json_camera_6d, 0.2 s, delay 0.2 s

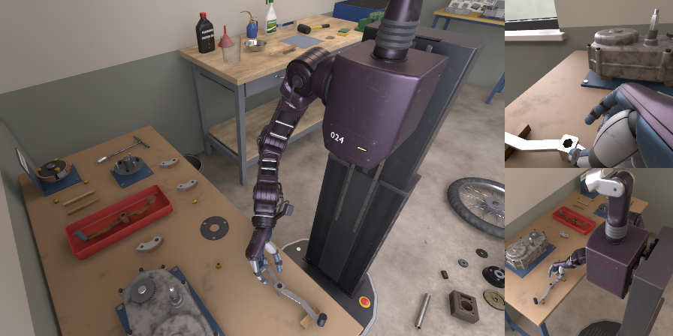R 49 264 661, 46 89 6, -77 43 -47, 21, tips 13 16 104, 13 63 105, 5 36 62, -8 34 55, -18 33 50. Base. Camera 1490, -1 -75 -66
{"arm": {"position": [0.049, 0.264, 0.661], "rotation": [0.446, -0.172, -0.878, -0.768, 0.430, -0.474], "gripper": 0.021, "thumb": [0.013, 0.016, 0.104], "index": [0.013, 0.063, 0.105], "middle": [0.005, 0.036, 0.062], "ring": [-0.008, 0.034, 0.055], "little": [-0.018, 0.033, 0.050]}, "base": [0.000, 0.000, 0.000]}

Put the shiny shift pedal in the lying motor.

{"arm": {"position": [0.055, 0.276, 0.662], "rotation": [0.451, -0.175, -0.875, -0.762, 0.435, -0.480], "gripper": 0.021, "thumb": [0.013, 0.016, 0.104], "index": [0.013, 0.064, 0.105], "middle": [0.005, 0.036, 0.062], "ring": [-0.008, 0.034, 0.055], "little": [-0.017, 0.033, 0.049]}, "base": [0.000, 0.000, 0.000]}
